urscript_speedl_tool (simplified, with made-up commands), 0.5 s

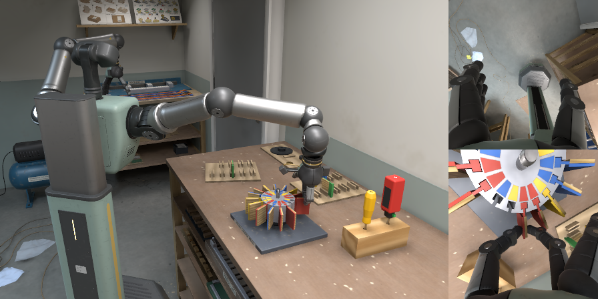R 263 569 1058, 0 97 25, 1 -25 97, 4, tips 0 -10 145, 23 104 128, 0 12 147, -23 104 128. L -594 400 1976, 0 100 1, 97 0 -25, 126, tips 0 76 145, 23 -74 147, 0 -74 147, -23 -74 147. Base. Camera 678, 0 35 94, 100 1 0

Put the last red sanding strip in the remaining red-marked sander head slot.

right: speedl(in_tool([-0.001, 0.015, -0.036, 0.00, 0.02, -0.04]), a=5)
right: rq_move(239)
right: set_thumb([0.000, -0.005, -0.001])
right: set_index([0.000, 0.000, 0.000])
right: set_middle([0.000, 0.023, 0.005])
right: set_ring([0.000, 0.000, 0.000])
left: speedl(in_tool([0.000, 0.000, 0.000, 0.00, 0.00, 0.00]), a=5)
left: rq_move(0)
left: set_thumb([0.000, 0.000, 0.000])
left: set_index([0.000, 0.000, 0.000])
left: set_middle([0.000, 0.000, 0.000])
left: set_ring([0.000, 0.000, 0.000])
set_base([0.000, 0.000, 0.000])
